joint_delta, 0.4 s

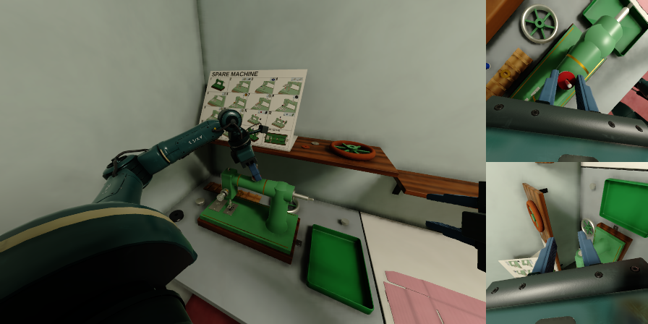R joints 65 29 -45 128 45 -87 -50, 475 -32 1155, 72 48 -50, -41 -29 -86, 37. L joints 59 73 -39 103 -88 88 -14, 472 364 1060, 32 -27 -91, -65 -76 0, 29. Torso joints 401. Base. Head 44 27. Camera 95 64 1358, 64 62 -46, 70 -72 0

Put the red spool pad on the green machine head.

L500497498496500503500515 B500500500 E500500
